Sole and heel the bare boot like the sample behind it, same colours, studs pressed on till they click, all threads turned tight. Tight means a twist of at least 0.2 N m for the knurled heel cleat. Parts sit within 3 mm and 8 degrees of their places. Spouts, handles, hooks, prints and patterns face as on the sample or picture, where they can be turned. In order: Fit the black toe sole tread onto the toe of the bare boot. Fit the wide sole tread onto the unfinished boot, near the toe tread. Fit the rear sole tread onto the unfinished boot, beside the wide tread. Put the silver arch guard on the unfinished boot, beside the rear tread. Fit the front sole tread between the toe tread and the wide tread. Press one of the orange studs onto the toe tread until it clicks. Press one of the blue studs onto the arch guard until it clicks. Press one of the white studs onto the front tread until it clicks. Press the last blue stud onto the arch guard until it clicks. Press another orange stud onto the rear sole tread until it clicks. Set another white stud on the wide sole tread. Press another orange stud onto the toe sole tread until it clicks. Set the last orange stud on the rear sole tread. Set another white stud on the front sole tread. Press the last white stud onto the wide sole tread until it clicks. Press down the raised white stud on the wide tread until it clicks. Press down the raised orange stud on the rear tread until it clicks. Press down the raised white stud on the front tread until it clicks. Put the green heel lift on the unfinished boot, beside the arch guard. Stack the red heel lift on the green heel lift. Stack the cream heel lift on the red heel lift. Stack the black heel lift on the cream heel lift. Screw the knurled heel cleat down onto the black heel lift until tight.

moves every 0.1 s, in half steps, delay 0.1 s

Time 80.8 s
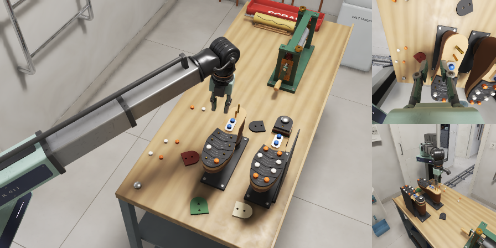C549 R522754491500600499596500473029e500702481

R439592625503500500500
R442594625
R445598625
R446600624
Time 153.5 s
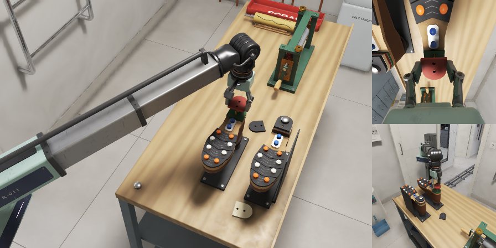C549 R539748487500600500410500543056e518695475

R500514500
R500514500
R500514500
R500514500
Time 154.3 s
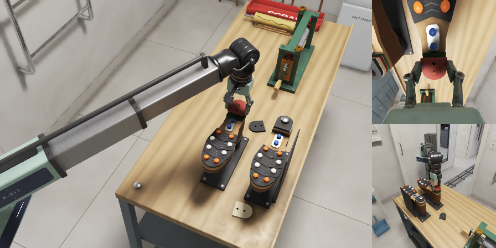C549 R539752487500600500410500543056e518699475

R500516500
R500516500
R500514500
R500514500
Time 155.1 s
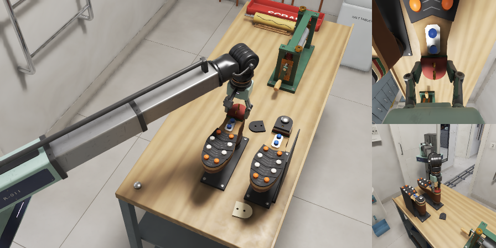C549 R539757487500600500410500543056e518703475

R500500500500500500510
R500500500500500500508
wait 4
R500496500
R499484501
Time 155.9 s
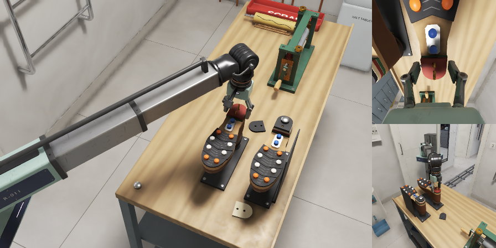C549 R539757487500600500410500543064e518703475

R497474491500502500500
R495468474504508499500
R493466446509516495500
R490468411516526491500
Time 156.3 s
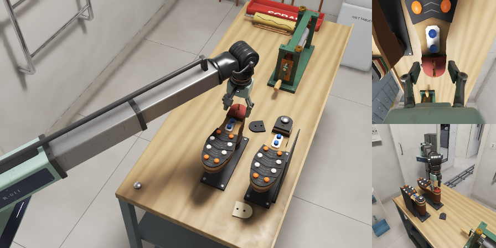C549 R539754486500600500410500544064e517700474

R489470379522536485500
R486472357525542482500
R487478345528546480500
R487486342528548477500
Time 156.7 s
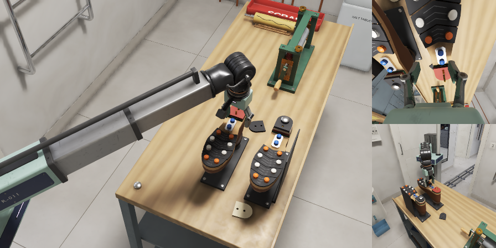C549 R537749470508599510419501559064e510697454

R490500343528552471500
R491514344527554467500
R494534353525556463500
R500556368522554463500
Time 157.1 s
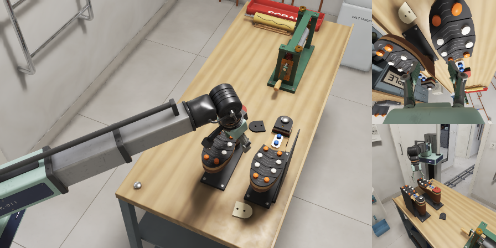C549 R535748444526594520439500579064e497699425

R508582391520550460500
R520608416517548460500
R533628439514544459500
R549638459511540462500
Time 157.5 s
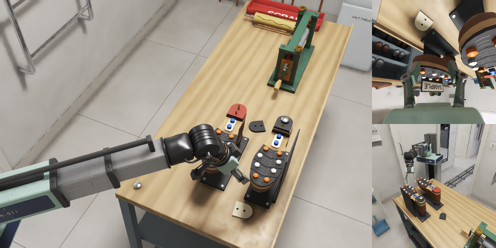C549 R536762424554582519467500594064e481721407

R565638475508536465500
R573636487505532468500
R569624495502524473500
R552604500501516483500
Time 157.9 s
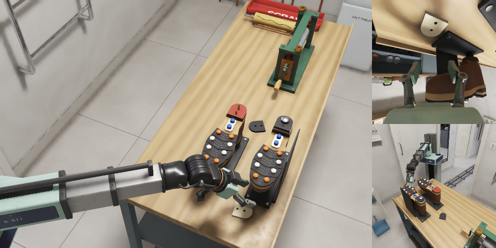C549 R545781419570570511485500599064e481739407

R532576503499508490500
R514546503
hold
hold
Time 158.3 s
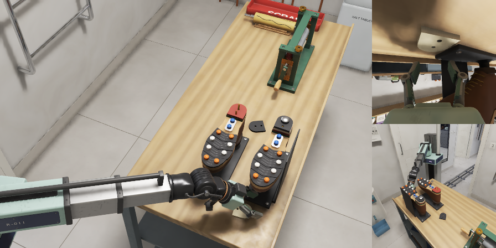C549 R552795419576564506492500600064e484754410

hold
hold
R500500500500500500460
R500500500500500500460
R500500500500500500460
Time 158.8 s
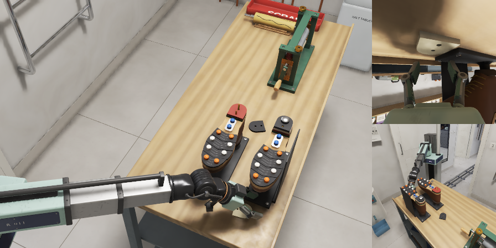C549 R552796419576564506492501600064e484755410

R500500500500500500460
R500500500500500500462
hold
hold
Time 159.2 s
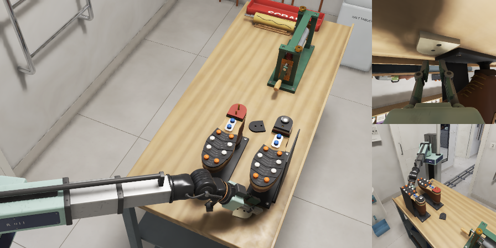C549 R552796419576564506492501600008e484755410

hold
hold
R501510501503502500500
R501520501
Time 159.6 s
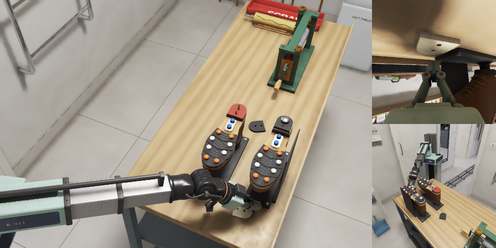C549 R552796419576564506492501600000e484755410

R501526501
R497522500
R486514500
R473506498
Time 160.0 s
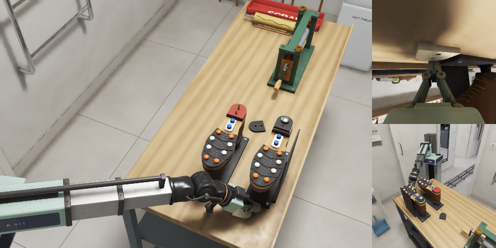C549 R551800419576564506493500600000e484758410

R462502497
R458500496
R456502497
R456502497
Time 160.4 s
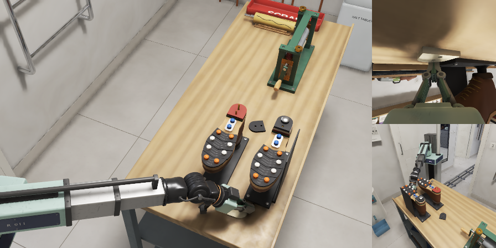C549 R545800419577564506493499600000e478758410

R456500497
R459500497
R475498496
R493496498
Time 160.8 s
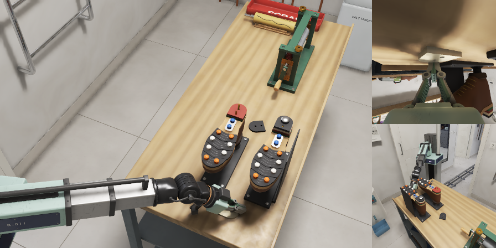C549 R539800419576564506493500600000e471758409

hold
R506496500
hold
hold
